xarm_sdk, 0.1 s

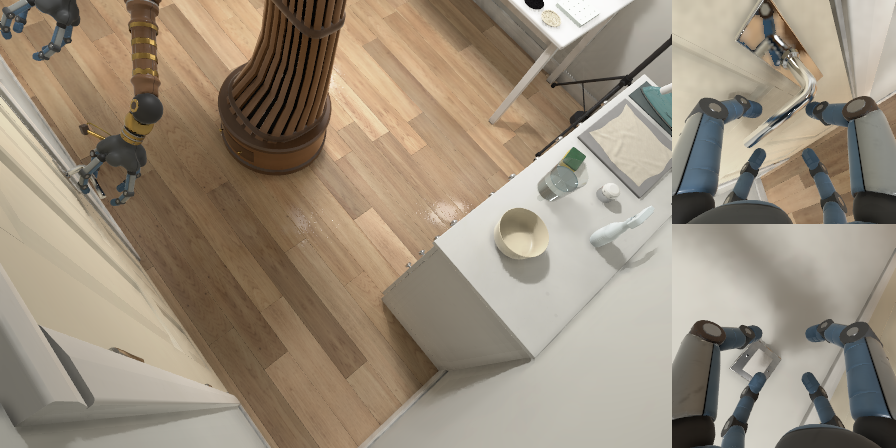R 877 -3 1167, 82 0 -58, 0 100 0, 90, tips 0 -55 179, 54 0 178, 0 54 178, -54 0 178. L 932 397 990, 71 10 -70, 7 -99 -7, 90, tips 0 55 179, 55 0 179, 0 -55 179, -55 0 179. Camera 927 1149 2245, -35 -20 -92, -77 62 16
right.set_servo_cartesian([876.7, -3.5, 1166.9, -179.7, 54.7, -179.6])
right.set_gripper_position(390)
right.move_thumb(0.0, -55.1, 178.8)
right.move_index(54.3, 0.0, 178.4)
right.move_middle(0.0, 54.3, 178.4)
right.move_ring(-54.3, 0.0, 178.4)
left.set_servo_cartesian([932.2, 396.5, 990.3, -173.9, -45.5, -0.1])
left.set_gripper_position(391)
left.move_thumb(0.0, 54.6, 178.6)
left.move_index(54.7, 0.0, 178.6)
left.move_middle(0.0, -54.7, 178.5)
left.move_ring(-54.7, 0.0, 178.5)

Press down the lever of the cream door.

right.set_servo_cartesian([877.0, -3.1, 1166.7, -179.7, 54.8, -179.6])
right.move_thumb(0.0, -54.7, 178.2)
right.move_index(54.7, 0.0, 178.5)
right.move_middle(0.0, 54.7, 178.5)
right.move_ring(-54.7, 0.0, 178.5)
left.set_servo_cartesian([941.8, 396.4, 960.1, -174.5, -45.7, 0.3])
left.move_thumb(0.0, 54.4, 178.5)
left.move_index(54.3, 0.0, 179.1)
left.move_middle(0.0, -54.3, 179.1)
left.move_ring(-54.3, 0.0, 179.1)
